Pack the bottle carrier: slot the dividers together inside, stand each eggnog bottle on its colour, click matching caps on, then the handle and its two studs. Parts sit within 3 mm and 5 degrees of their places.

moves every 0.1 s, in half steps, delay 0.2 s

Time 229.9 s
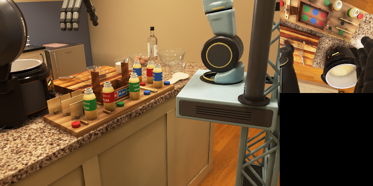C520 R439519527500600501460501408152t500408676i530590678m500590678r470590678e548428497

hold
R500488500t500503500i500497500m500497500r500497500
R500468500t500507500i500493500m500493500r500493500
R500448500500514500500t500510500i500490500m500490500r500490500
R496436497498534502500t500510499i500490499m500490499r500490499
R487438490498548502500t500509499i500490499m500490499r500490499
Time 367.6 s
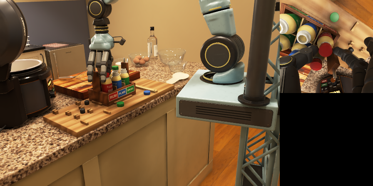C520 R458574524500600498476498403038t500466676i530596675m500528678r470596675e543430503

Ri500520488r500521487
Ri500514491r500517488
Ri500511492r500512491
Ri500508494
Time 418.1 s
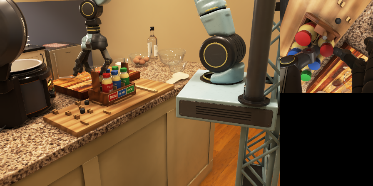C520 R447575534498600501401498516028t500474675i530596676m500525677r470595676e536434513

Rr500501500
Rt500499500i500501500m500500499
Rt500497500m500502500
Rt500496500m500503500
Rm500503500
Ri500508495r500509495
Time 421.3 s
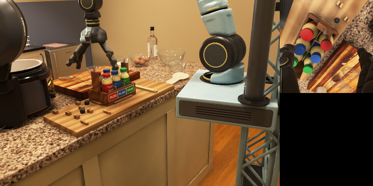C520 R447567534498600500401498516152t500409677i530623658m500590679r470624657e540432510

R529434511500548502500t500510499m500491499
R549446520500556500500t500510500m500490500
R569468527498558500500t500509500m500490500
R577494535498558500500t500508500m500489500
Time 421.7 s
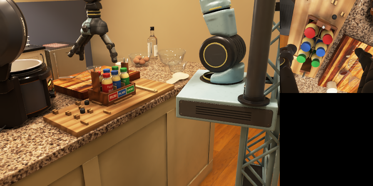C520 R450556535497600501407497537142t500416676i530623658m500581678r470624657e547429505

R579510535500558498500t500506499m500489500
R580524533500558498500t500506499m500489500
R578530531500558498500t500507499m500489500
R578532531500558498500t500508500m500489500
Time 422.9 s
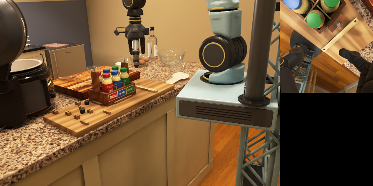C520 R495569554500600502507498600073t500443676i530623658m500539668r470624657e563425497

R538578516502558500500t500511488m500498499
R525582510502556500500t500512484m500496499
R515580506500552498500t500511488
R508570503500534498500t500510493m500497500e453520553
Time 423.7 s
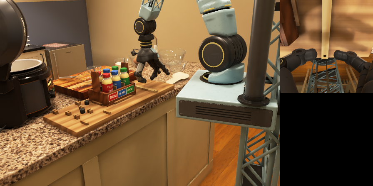C520 R507598559503600502568496573035t500468657i530623658m500527660r470624657e548431515

Rt500502498i500502498m500502501r500501499
R500502502t500505498m500505502
R500518502i500503497
R500534502
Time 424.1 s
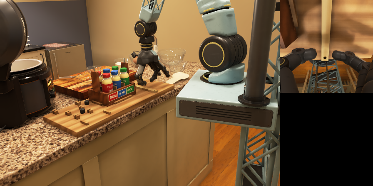C520 R507600559502600503569496573035t500466658i530623659m500524659r470623658e547431516

R500546502
R500546500
R500530500
R500512500
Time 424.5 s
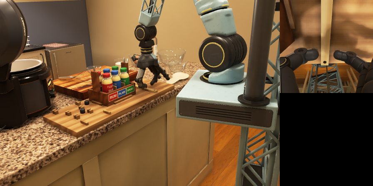C520 R507606560502600503568496573032t500471658i530622659m500526660r470625657e543434520

R500500500500500500500
hold
Rt500501500i500503498m500499500
Rt500504500m500495500
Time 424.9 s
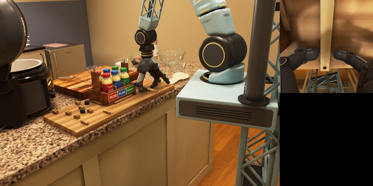C520 R507610559502600503568496573032t500471658i530622659m500526660r470625657e539436523

Rt500508500
R500502500t500509500m500495500
Rt500503500m500495500
Rt500497500m500495500
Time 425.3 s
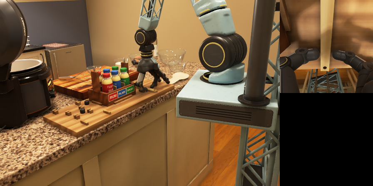C520 R507610560502600503568496573025t500474658i530624657m500523660r470625657e539436523

Rt500500499i500499501m500495498r500499501
Rt500509495i500494505m500484491r500494505
Rt500517490i500493506m500475484r500493506
Rt500518489i500492506m500475483r500492506
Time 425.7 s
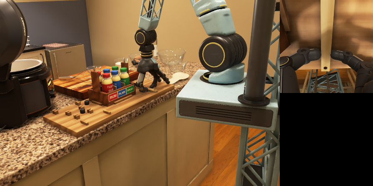C520 R507610560502600503568496573020t500476658i530624657m500519660r470625657e539436524

Rt500519490i500492506m500474484r500492506
Rt500517491i500492506m500475485r500492506
R500494500t500516492i500492505m500476486r500492505
R500476500t500514493i500492505m500477487r500492505
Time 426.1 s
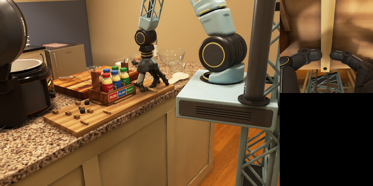C520 R507610560502600503568496573016t500479656i530616664m500517658r470616664e539436524

R500452498i500492505m500478488r500492505
R500422500t500513494i500492505m500479489r500492505
R500402500t500512494i500492505m500480490r500492505
R500392500i500491504m500481490r500492504
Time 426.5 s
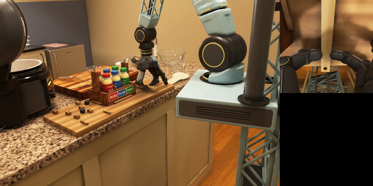C520 R507605560502600503568496573015t500479657i530607670m500518659r470607670e543434520

R500392500500496500500t500511495i500494503m500482491
R498398500500478500500t500510495i500495502m500483491r500496502
R494406499500460500500r500497501
R486412498500446500500m500484492
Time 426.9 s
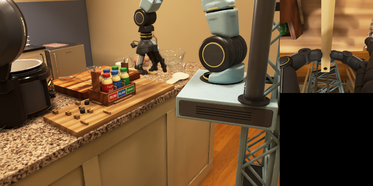C520 R507584559502600504568496573016t500479657i530597675m500518659r470597675e558427504

R476416496500440502500
R465422492500438502500
R455428491500438502500
R443438489500440502500
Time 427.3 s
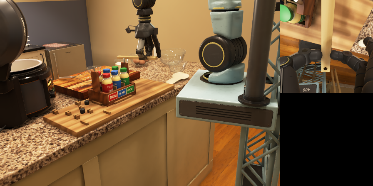C520 R504566559500600504539496592016t500479657i530595676m500518659r470594676e568424493

R435448488500440502500
R430458485500440502500
R424468482500440502500
R420480481499440504500
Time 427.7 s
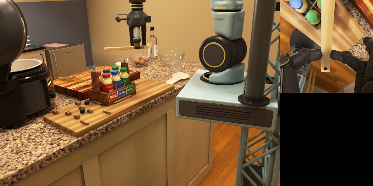C520 R494552556497600504496496600016t500479657i530595676m500518659r470594676e571424489

R420496483497440504500
R433524485497440504500
R449550488499444504500
R473560494499456504500
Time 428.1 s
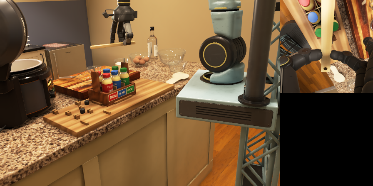C520 R478548553494600501454496589016t500479657i530595676m500518659r470594676e565425493

R490552498500472502500
R500530502500486502500
R502510500
hold
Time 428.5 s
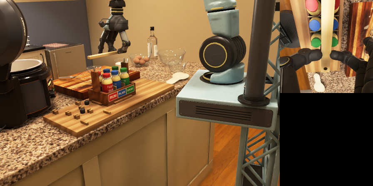C520 R470558551493600498428496570016t500479657i530595676m500518659r470594676e557426500

hold
R502514500500498498500
R502528498501494496500
R502538498501494496500
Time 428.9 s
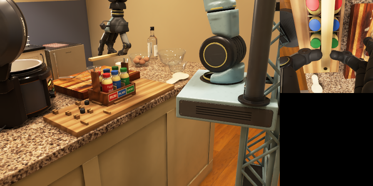C520 R470560551493600498427496568016t500479657i530595676m500518659r470594676e556426500

R500534498
R502520498
R500506500
hold
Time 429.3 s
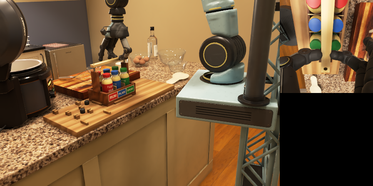C520 R471566551495600498425497566016t500479657i530595676m500518659r470594676e553427503

hold
R500512500
R500522500t500507497m500488494
R500520500t500502499m500495498
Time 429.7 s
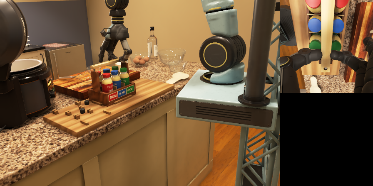C520 R471567551495600499425497566016t500479657i530595676m500518659r470594676e552428504

Rt500499500m500500501
hold
Rt500499500m500501500
hold
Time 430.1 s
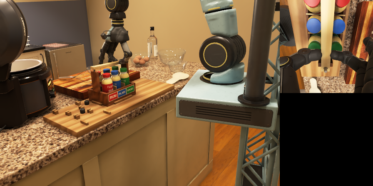C520 R471570551495600499425497566018t500478657i530595676m500519660r470594676e551428505

Rt500497500m500502499
Rt500496500m500503499
Rt500496500m500503499
Rt500498500i500504498r500504498
Ri500515492m500501501r500515492
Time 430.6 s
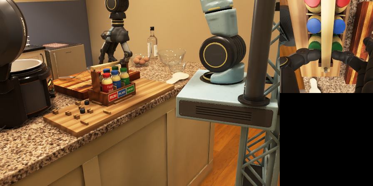C520 R471570551495600499425497566024t500475657i530595676m500522659r470594676e551428505

Rt500500501i500520489m500501501r500517491
Ri500520488r500516490
Ri500515489r500515490
Ri500510492r500512491
